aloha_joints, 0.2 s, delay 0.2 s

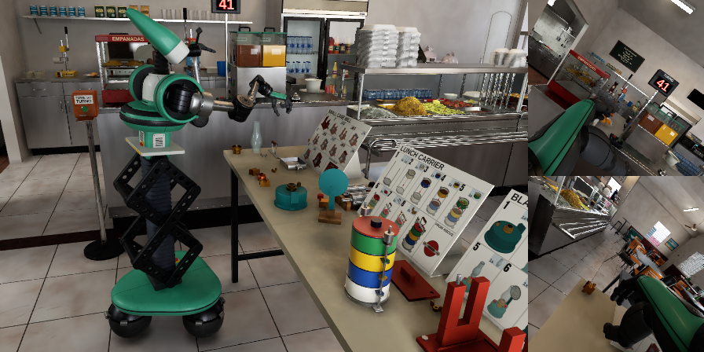R joints 79 -2 -60 58 13 -83 64, 685 22 221, 25 -7 -97, 93 -27 26, 39, tips 15 20 124, 24 74 125, 7 74 125, -10 40 66, -21 39 60. L joints 52 -6 -1 138 115 90 -112, 404 380 531, 90 40 -17, 36 -91 -21, 96, tips 15 12 123, 21 -106 124, 4 -106 125, -13 -107 122, -28 -104 102. Torso joints 292. Base. Camera -511 -1726 646, 49 80 -35, 85 -52 2
[0.905, -0.098, -0.021, 2.416, 2.012, 1.576, -1.963, 1.00, 0.015, 0.012, 0.123, 0.021, -0.106, 0.124, 0.004, -0.106, 0.125, -0.013, -0.107, 0.122, -0.028, -0.104, 0.102, 1.373, -0.034, -1.051, 1.012, 0.219, -1.447, 1.113, 0.40, 0.015, 0.020, 0.124, 0.024, 0.074, 0.125, 0.007, 0.074, 0.125, -0.010, 0.040, 0.066, -0.021, 0.039, 0.060, 0.292, 0.000, 0.000, 0.000]

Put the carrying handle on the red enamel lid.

[0.900, -0.098, -0.021, 2.418, 2.012, 1.574, -1.961, 1.00, 0.015, 0.012, 0.123, 0.021, -0.106, 0.124, 0.004, -0.106, 0.125, -0.013, -0.107, 0.122, -0.028, -0.104, 0.102, 1.298, 0.123, -1.274, 1.230, 0.279, -1.432, 1.329, 0.40, 0.015, 0.020, 0.124, 0.024, 0.074, 0.125, 0.007, 0.073, 0.125, -0.010, 0.040, 0.066, -0.021, 0.039, 0.059, 0.293, 0.000, 0.000, 0.000]
